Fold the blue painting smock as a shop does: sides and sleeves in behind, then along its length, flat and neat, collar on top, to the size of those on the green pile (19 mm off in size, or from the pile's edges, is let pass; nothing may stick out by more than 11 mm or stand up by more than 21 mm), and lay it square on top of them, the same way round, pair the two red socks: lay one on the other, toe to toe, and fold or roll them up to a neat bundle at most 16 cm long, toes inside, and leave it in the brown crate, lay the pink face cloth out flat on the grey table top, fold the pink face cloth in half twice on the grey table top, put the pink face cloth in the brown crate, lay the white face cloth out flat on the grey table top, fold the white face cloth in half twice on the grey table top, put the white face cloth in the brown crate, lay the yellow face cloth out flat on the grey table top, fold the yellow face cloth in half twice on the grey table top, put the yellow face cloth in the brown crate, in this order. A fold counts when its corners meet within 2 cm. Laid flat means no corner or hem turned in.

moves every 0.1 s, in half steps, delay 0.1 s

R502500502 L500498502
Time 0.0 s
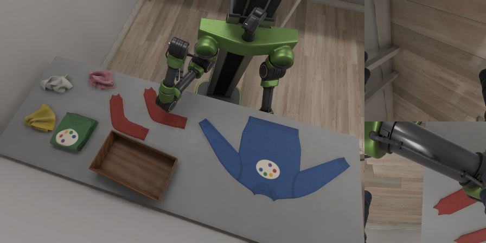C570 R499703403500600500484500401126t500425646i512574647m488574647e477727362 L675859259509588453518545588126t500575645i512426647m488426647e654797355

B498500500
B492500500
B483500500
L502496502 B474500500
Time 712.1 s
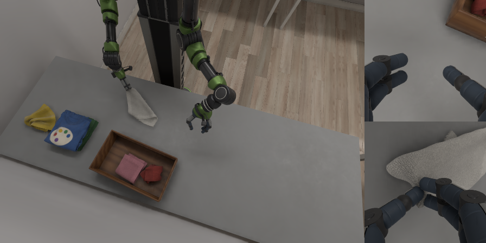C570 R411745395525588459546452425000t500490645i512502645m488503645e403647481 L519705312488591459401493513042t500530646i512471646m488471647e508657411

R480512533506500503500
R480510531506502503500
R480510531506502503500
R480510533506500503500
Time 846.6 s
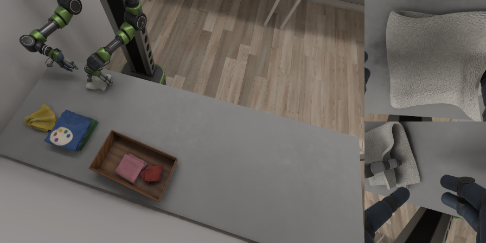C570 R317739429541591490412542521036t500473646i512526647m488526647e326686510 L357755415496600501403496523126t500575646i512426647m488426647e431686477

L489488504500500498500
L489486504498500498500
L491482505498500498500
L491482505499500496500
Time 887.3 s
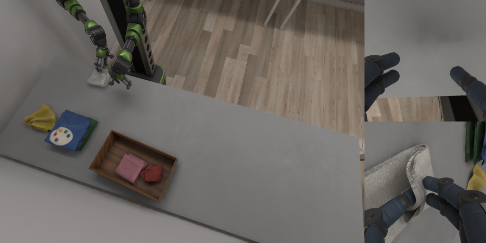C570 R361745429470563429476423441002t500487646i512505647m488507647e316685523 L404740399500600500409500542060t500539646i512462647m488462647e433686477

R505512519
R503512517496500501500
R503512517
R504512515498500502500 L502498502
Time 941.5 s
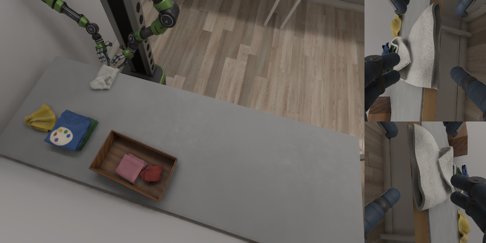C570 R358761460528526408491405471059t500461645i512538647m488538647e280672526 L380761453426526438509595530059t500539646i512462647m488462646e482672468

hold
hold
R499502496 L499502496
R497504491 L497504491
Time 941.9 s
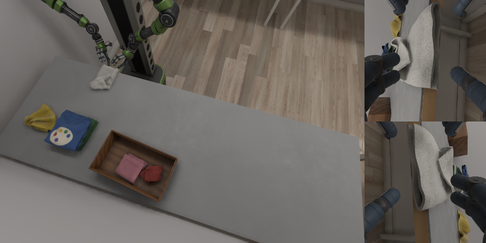C570 R358761459528526408491405471059t500461645i512538647m488538647e280672527 L380761453426526438509595530059t500539646i512462647m488462646e482672469

R496506487 L496506487
R496504487 L496504487
R496506485 L496504485
R496504485 L496506485
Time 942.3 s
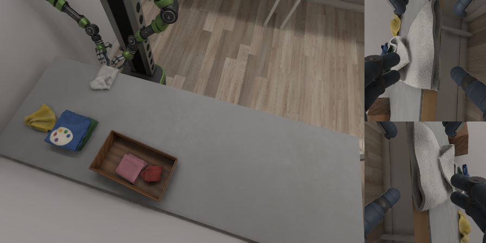C570 R357762457528526408491405471059t500461645i512538647m488538647e283673532 L379762451426526438509595530059t500539646i512462647m488462646e482672476

R494504485 L496504485
R494502485 L494502485
R494500485 L494500485
R497500483 L495500483
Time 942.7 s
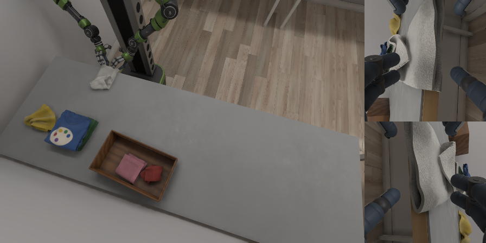C570 R356762454528526408491405471059t500461645i512538647m488538647e289673540 L378762448426526438509595530059t500539646i512462647m488462646e481673485

R495500483 L495500483
R495500483 L495500483
R494500485 L494500485
R496500485 L496500485
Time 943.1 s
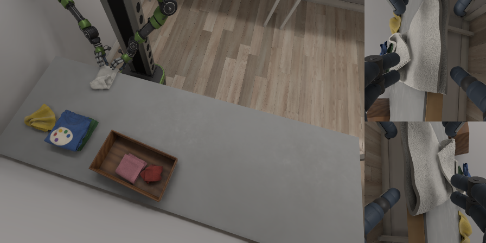C570 R355762451528526408491405471059t500461645i512538647m488538647e297674546 L377763444426526438509595530059t500539646i512462647m488462646e477674495

R498500489 L498500489
hold
hold
hold
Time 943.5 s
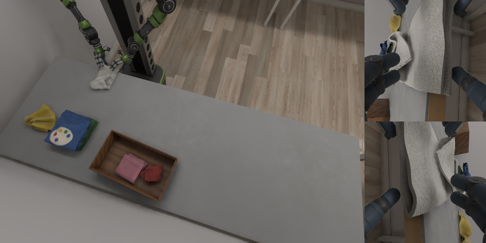C570 R355763450528526408491405471059t500461645i512538647m488538647e299674547 L377763443426526438509595530059t500539646i512462647m488462646e476674497

hold
Rt500505501i500495500m500495500 Lt500495500i500505500m500505500
R500498500 L500498500
Rt500505500i500495500m500495500 Lt500495500i500505500m500505500
Rt500505500i500495500m500495500 Lt500495500i500505500m500505500
Rt500506500i500495500m500495500 Lt500495500i500505500m500505500
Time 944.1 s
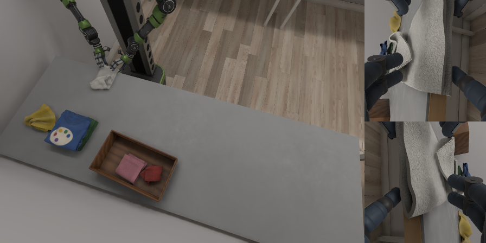C570 R355762450528526408491405471050t500466646i512533647m488533647e299674547 L377762443426526438509595530050t500534646i512467647m488467647e476674497

Rt500505500i500495500m500495500 Lt500495500i500505500m500505500
Rt500505500i500494500m500494500 Lt500495500i500505500m500505500
Rt500506500i500494500m500494500 Lt500495500i500505500m500505500
Ri500494500m500494500 Lt500495500i500505500m500505500
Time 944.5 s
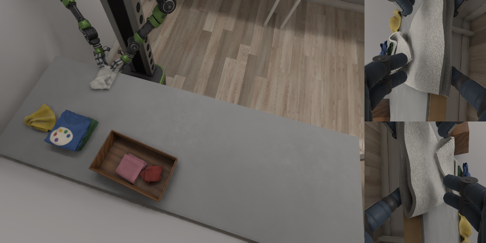C570 R355762450528526408491405471040t500471646i512528647m488528647e299674547 L377762443426526438509595530040t500529646i512472647m488472647e476674498

Rt500506500i500494500m500494500 Lt500495500i500505500m500505500
Rt500506500i500494500m500494500 Lt500495500i500505500m500505500
Rt500506500i500494500m500494500 Lt500495500i500505500m500505500
Rt500506500i500494500m500494500 Lt500495500i500505500m500505500
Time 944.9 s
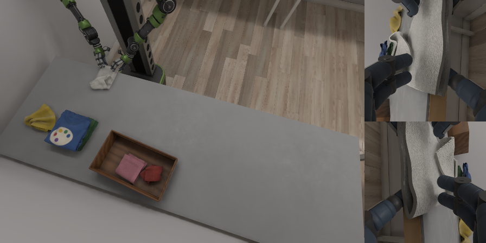C570 R355762450528526408491405471026t500478646i512521647m488521647e299674547 L377762443426526438509595530029t500523646i512477647m488477647e476674498

Rt500506500i500494500m500494500 Lt500495500i500505500m500505500
Rt500507500i500494500m500494500 Lt500495500i500505500m500505500
Rt500507499i500494499m500494499 Lt500494500i500505500m500505500
Rt500508499i500494500m500494500 Lt500494500i500505500m500505500
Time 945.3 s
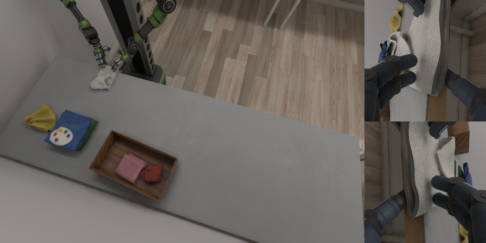C570 R355763450528526408491405470015t500482647i512514647m488514647e299674548 L377762443426527438509595530018t500518646i512484647m488484647e476674498

R501498496t500508499i500494500m500494500 Lt500494499i500505500m500505500
Rt500508499i500495500m500494500 Lt500493499i500506500m500505500
Rt500508499i500494500m500493499 L496498497t500493499i500506500m500505500
Rt500509499i500494500m500492499 Li500506500m500506500
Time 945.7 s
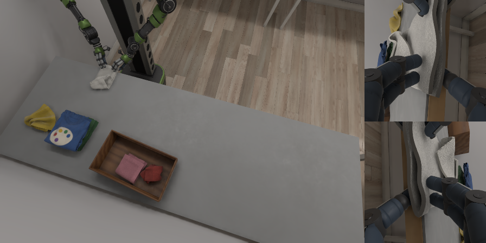C570 R355762451528526408491405470007t500485647i512509647m488511648e298674548 L377762444426527438509595530010t500515646i512488647m488488647e476674497

Rt500509498i500493499m500491498 Lt500493499i500506499m500506499
Rt500511498i500492499m500496498 Lt500493499i500507499m500507499
Rt500509496i500494497m500493497 Lt500492499i500507499m500508499
Rt500514495i500491496m500489496 Lt500496499i500507499m500503499
Rt500518492i500488494m500485494 Lt500492497i500505498m500506497
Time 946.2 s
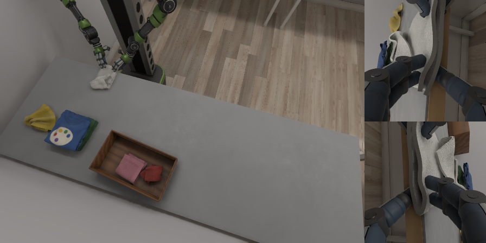C570 R355762451528526408491405470004t500487648i512507648m488510649e298674548 L377762444426527438509595530005t500514648i512494648m488490649e477673497

Rt500518492i500487494m500485494 Lt500487495i500509496m500510496
Lt500483493i500511495m500513495
Lt500483493i500512495m500514495
R499498492
L495498495i500511495
R501496492
L497496495
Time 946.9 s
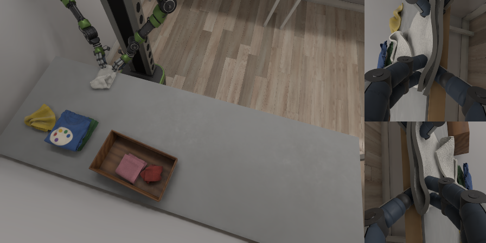C570 R355762451528526408491405470004t500487648i512506648m488509648e298674548 L377762444426527438509595530003t500513647i512495648m488491648e477674497

R501496494
hold
L497498495
R499496494
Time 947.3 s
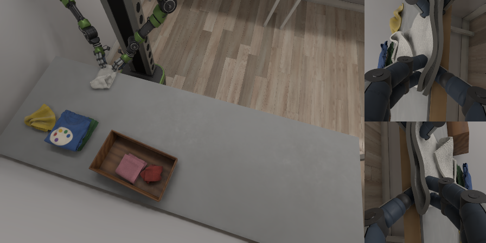C570 R355762451528526408491405470003t500487647i512506648m488509648e298674548 L377762444426527438509595530003t500513647i512495648m488491648e477673497

L496496497
R499496496
L496496497
R501496496
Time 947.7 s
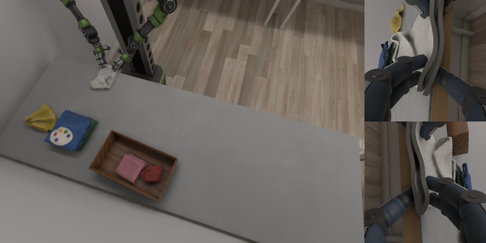C570 R355761451528526408491405470003t500487647i512507648m488509648e298673548 L377761444426527438509595530003t500513647i512495648m488491648e477673497

hold
L498498498
R501498496 L498496498
R501496496
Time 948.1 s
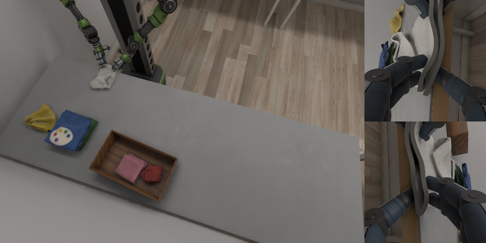C570 R355761451528526408491405470003t500487647i512507648m488508648e297673548 L377761444426527438509595530002t500513647i512495648m488491648e478673497

R500496498 L498496498
hold
hold
hold
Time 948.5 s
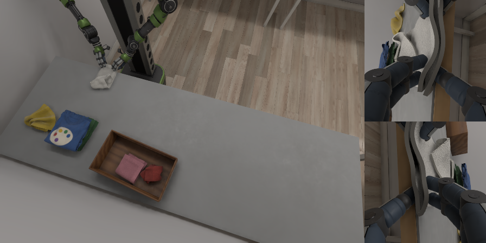C570 R355760451528526408491405470003t500487647i512507648m488508648e297673548 L377760444426527438509595530002t500513647i512495648m488492648e478673497

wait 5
R498492498 L498492498
R499484496502500500500 L498486498
R499480496 L499480496
R499480496t500516494i500488495m500488495 L501482496502500500500t500485494i500510495m500511495
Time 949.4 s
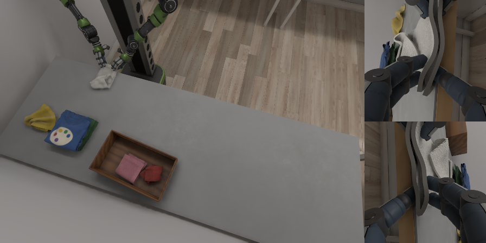C570 R355759451528526408491405470003t500487647i512507648m488508648e297673548 L377759444426526438509595530002t500512647i512494648m488492648e479673497

R498480498t500512495i500491496m500490496 L501480496t500489496i500507497m500508497
R496480497502500498500t500511496i500492497m500491497 L501480496502500498500t500490496m500507497
R495474493504500499500 L499474492502500498500i500507497
R494468487504500499500 L496468487504500499500
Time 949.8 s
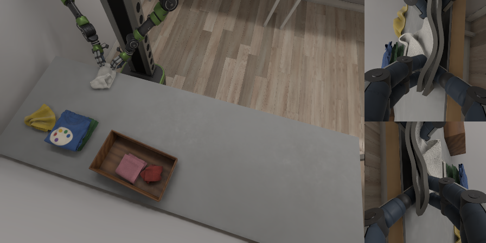C570 R355755450528527408491405469003t500487647i512507648m488508648e297672551 L377756443426527438509595531003t500512647i512494648m488491648e479671500

R495464483504500499500 L495464483506500499500
R495462483506500499500 L495462483506500499500
R495462483507500497500 L494462485507500497500
R494462485507500497500 L494462485507500497500
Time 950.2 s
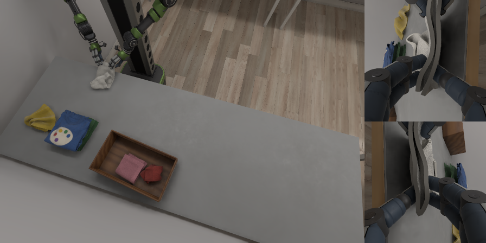C570 R354749447528531409490407466003t500487648i512507648m488508649e304670558 L376749440427530439510593535003t500512647i512494648m488491648e477670509

R495462483507500497500 L495462483506500499500
R495462483506500499500 L495462481506500499500
R495462483506500499500 L495462483506500499500
R495462483507500497500 L495462483507500497500
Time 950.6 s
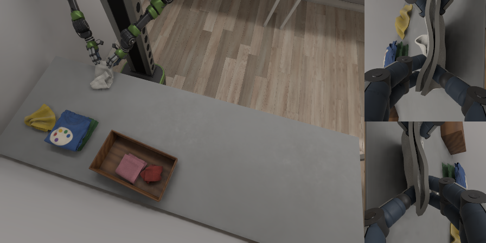C570 R353743444529534410489408462003t500487648i512507648m488508648e309670560 L376743438427533440511592538003t500512647i512494648m488491648e474670513

R495462483507500497500 L495462481507500497500
R495462481507500497500 L496460479509500497500
R494462479509500497500 L494462479509500497500
R494462479509500497500 L494462479509500497500
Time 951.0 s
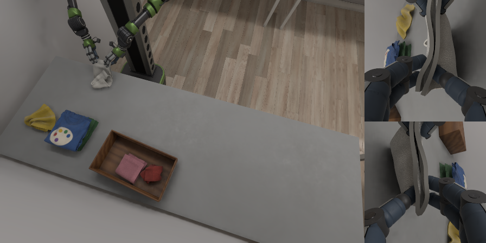C570 R352736441529537412487410458003t500487648i512507648m488508648e314670562 L375736435428537442513590542003t500512647i512494648m488491648e470670517

R494462479509500497500 L494462479509500497500
R494462479509500497500 L494462479509500497500
R494462479509500497500 L494462479509500497500
R494462479509500497500 L493462481509500497500
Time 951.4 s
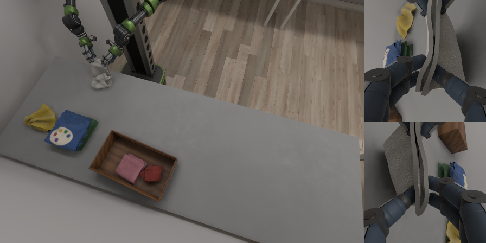C570 R351729438530541414486413453003t500487648i512507648m488508648e319672560 L374729431428542444514587547003t500513647i512494648m488491648e465672518

R494462479509500497500 L493462481511500498500
R494462479509500497500 L494462479511500498500
R494462479509500497500 L494462479509500497500
R495464481509500497500 L495466481509500497500
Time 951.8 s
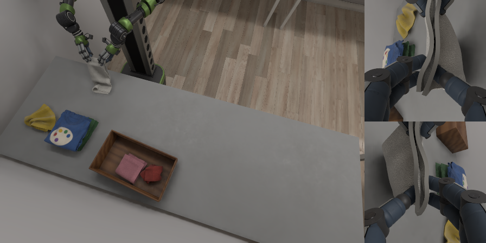C570 R350723434530545416485415449003t500487648i512507648m488508648e323674557 L372723427429546447515584552003t500513647i512494648m488491648e460674517

R496474487507500497500 L496476487
L499488494
hold
L500498500
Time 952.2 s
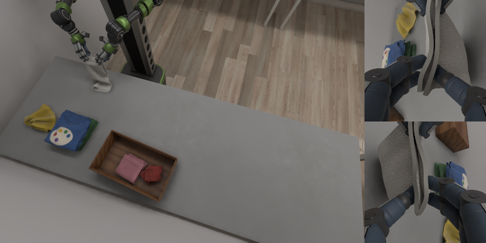C570 R349718431531548418484418445003t500487648i512507648m488508648e325676553 L372718425430549448516582555003t500513647i512494648m488492648e457676515

hold
hold
R500494500e500494500 L500492500e500492500
R500480500e500480500 L500478500e500478500
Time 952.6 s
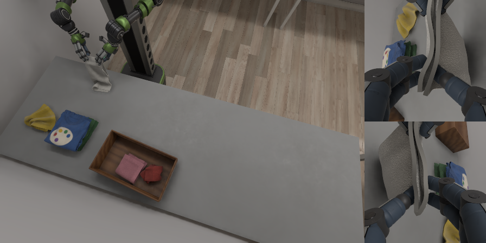C570 R349718432531548418483418445003t500487648i512507648m488508648e325676554 L372718425429549448516582555003t500513647i512494648m488492648e457676515

R500460500e500464500 L500462500e500462500
R500446500e500454500 L500446502e500452500
R500438500e500450500 L500438502e500450500
R500442500e500450500 L500442500e500450500
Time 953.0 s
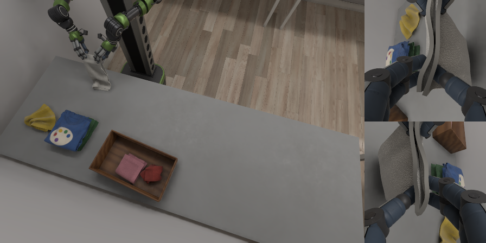C570 R349712431531548418483418445003t500487648i512507648m488508648e325671553 L372712425429549448516582555003t500513647i512494648m488492648e457671515

R500446500e500450500 L500448500e500450500
R500450500e500450500 L500450500e500450500
R500450500e500450500 L500450500e500450500
R500450500e500450500 L500450500e500450500
